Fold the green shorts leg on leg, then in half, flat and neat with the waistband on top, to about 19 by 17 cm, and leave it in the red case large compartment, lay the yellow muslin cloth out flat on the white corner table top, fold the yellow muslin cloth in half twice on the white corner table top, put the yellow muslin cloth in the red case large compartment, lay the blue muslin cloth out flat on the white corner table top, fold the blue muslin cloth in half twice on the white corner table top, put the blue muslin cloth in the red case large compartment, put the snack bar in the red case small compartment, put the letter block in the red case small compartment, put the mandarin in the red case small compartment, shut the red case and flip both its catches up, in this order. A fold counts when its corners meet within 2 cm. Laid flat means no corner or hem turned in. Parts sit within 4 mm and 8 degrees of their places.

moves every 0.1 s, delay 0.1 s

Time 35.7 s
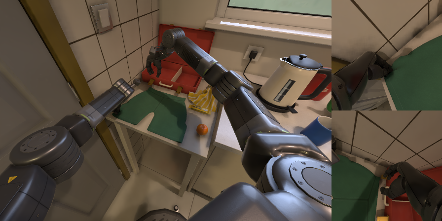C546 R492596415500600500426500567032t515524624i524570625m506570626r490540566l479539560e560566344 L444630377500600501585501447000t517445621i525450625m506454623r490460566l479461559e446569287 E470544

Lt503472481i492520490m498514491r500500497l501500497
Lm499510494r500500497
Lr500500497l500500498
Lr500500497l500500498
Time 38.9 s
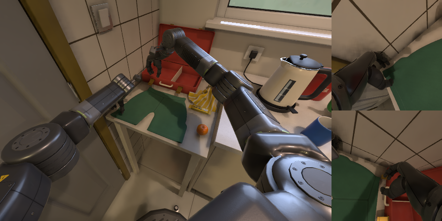C546 R492596415500600500426500567032t515524624i524570625m506570626r490540566l479539560e560566343 L445625377500600500585500447044t514483624i525424626m506423625r490459566l478460559e444567286 E470544

Lt501500500m501501500l500501501
hold
L500499498
L499501498
L499502498l501500500
L499503498
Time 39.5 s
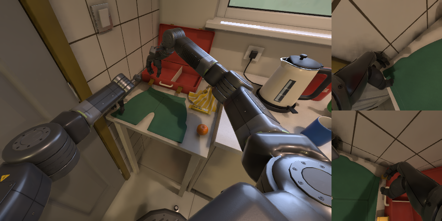C546 R492596415500600500426500567032t515524624i524570625m506570626r490540566l479539560e560566343 L445625377500600500585500447044t514483624i524424626m507424625r490459566l478461560e444567286 E470544

L499503498m500499500
L499504498
L499504498
L499503498
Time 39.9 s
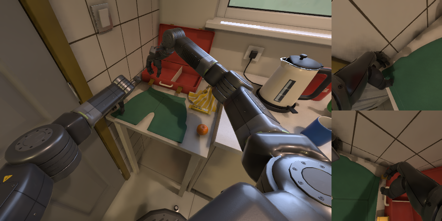C546 R492596415500600500426500567032t515524624i524570625m506570626r490540566l479539560e560566343 L445627377500600500585500447044t514483624i524424626m507424625r490459566l479461560e445568286 E470544

L499503498
L499503498
L499503498m499499501
L499503498
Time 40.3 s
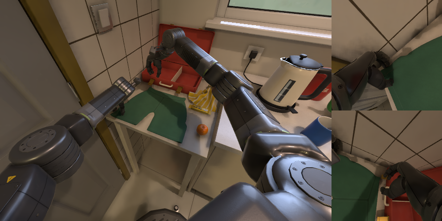C546 R492596415500600500426500567032t515524624i524570625m506570626r490540566l479539560e560566343 L445629377500600500585500447044t514483624i524424626m507424625r490459566l479461560e446569286 E470544

L499504498
L499504498m500499500
L500499498
L499498498t501499501
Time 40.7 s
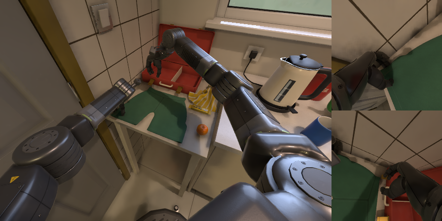C546 R492595415500600500426500567032t515524624i524570625m506570626r490540566l479539560e560566343 L445630377500600500585500447044t514483624i524424626m506424626r490459566l479461560e447569286 E470544

hold
L499499498
Lm501498499
Lt502500500
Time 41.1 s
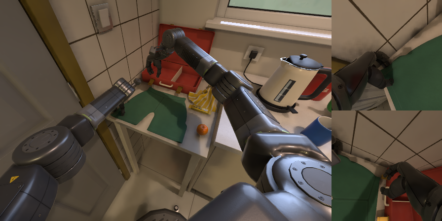C546 R492595415500600500426500567032t515524624i524570625m506570626r490540566l479539560e560566343 L445630377500600500585500447043t515482625i524424626m506424625r490459566l479461560e447569286 E470544

Li499501500
Lt502500500
L499501498
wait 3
Lt501498500i500502500m500500501
L499502498t501496499m500501500
L500502498t501486498i500507499m499506499r500500498l500500498
L501501497t502473493i499513497m499512496r500500497
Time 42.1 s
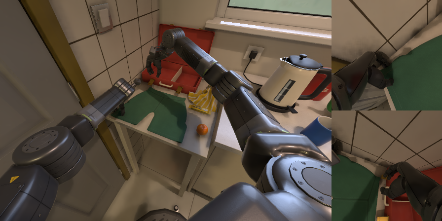C546 R492596415500600500426500567032t515524624i524570625m506570626r490540566l479539560e560566344 L445630377500600500585500447037t515479624i523428625m506426625r490459565l479461559e447569287 E470544

Lt504462486i498519494m499518494r500500497l501500497
L501500497t504468486i498517494m500517494r500500497
L502500497t501487495i499509498m500509498r500500497l501499497
L502500496t500495500i500506500m500504501r500500497
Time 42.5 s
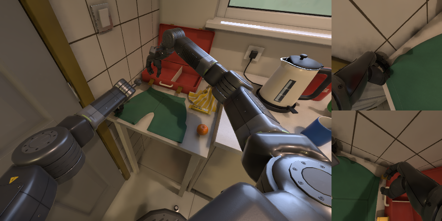C546 R492596415500600500426500567032t515524624i524570625m506570626r490540566l479539560e560566343 L446630376500600500585500447000t517454617i522439623m506441621r490460561l479461556e446570286 E470544

Lt499501502i500504500m500501501r500500497l500500498
L502501497t499503503i500504500m500501501r500499497l500500498
L502502497t499501501i500506499m500503500l500500498
L503502496t500498500i500506499m500504499r500499497l500499498
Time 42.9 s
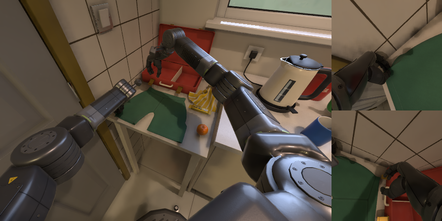C546 R492596415500600500426500567032t515524624i524570625m506570626r490540566l479539560e560566343 L446630376500600501585501447000t517456620i523441624m506440624r490459558l479460553e446570286 E470544

L503502496t500495498i500507498m500506498
L503502496t501486494i498511496m500510496r499499499l500499499
L503502496t501482491i498513495m499511495r499498499
Lt501482492l500499500
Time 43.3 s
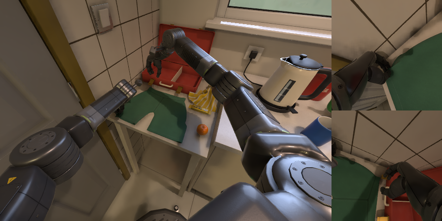C546 R492596415500600500426500567032t515524624i524570625m506570626r490540566l479539560e560566343 L447630376500600501585501447000t517455620i523441624m506443623r490458556l478459551e445570286 E470544

L502502497t501484493
Lt501485493i498513495m500508496
Lt500487495i498513496m501508497
Lt500489496i498511497m501507498
Lt500490497m500506498
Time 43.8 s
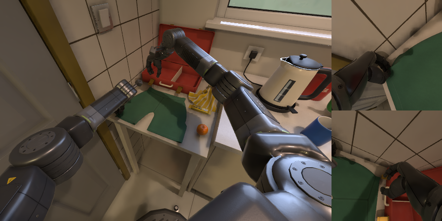C546 R492596415500600500426500567032t515524624i524570625m506570626r490540566l479539560e560566344 L447630376500600501585501447000t518455621i524441625m506443624r490457556l478458551e445570286 E470544

Lt499492497i498510497m499505498
L500499498500500500500t498497499i499508498m500503499
L501499497t498500500i499506498m500502499
L501499497501500499500t498501501i500505499m500501500
L502497496502501498500t498502501i500504499r500500501
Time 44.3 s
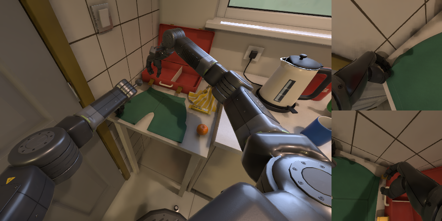C546 R492596416500600500426500567032t515524624i524570625m506570626r490540566l479539560e560566343 L447630376500600501585501447000t517457622i523442625m506443624r490457556l478458551e444570286 E470544

L501494496t498502501i500503499m500499500r500501502l501501501
L501492496503500499500t499502501r500501503l501501502
L501491496504500499500i500501500r500501503l501501503
L501492496506500498500t500502500r500501503l500501503
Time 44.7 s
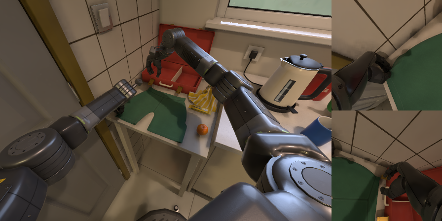C546 R492595415500600500426500567032t515524624i524570625m506570626r490540566l479539560e560566343 L448628375501600505585501447002t515461624i524445625m506442624r490458558l479459553e438570285 E470544

L501493496506501498500t500501500r500501503l500501503
L500493495507501498500r500501503
L501493495507500498500t500501500i500499500l501500502
L501494496507500497500r500500502
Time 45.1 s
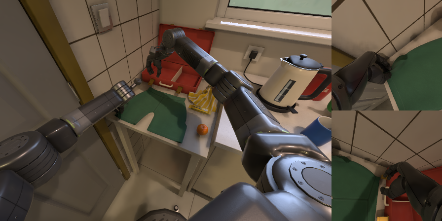C546 R492596415500600500426500567032t515524624i524570625m506570626r490540566l479539560e560566343 L448625374504599515584504447003t515462624i524445625m506442624r490459563l479460557e430571282 E470544

L502494496506500497500
L501494496506501498500l500500501
L501495496506501498500t500499500i500501500
L500496496507500498500t500502501i500498500m500499501r500500502l500500502
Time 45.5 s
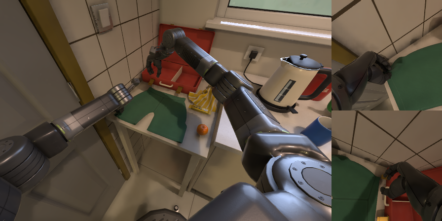C546 R492596415500600500426500567032t515524624i524570625m506570626r490540566l479539560e560566343 L449623373507597522584506446004t515463624i524444625m506442624r490459564l479460558e425572280 E470544

L501496496506500498500
L501496497504500499500
Lr500501501
hold
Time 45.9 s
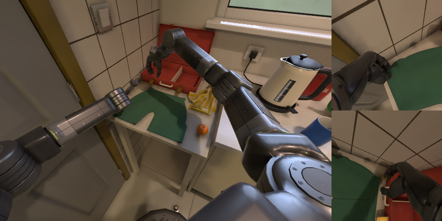C546 R492596415500600500426500567032t515524624i524570625m506570626r490540566l479539560e560566343 L450622373509595529584508447008t515464624i524442625m506441625r490459566l479460559e422573279 E470544

hold
L499499499498500500500t500506500i500494500m500495500
L499499500496500501500t500511500i500489500m500489500
L498499501493500502500t500516500i500485500m500485500
L498500502491500503500i500489500
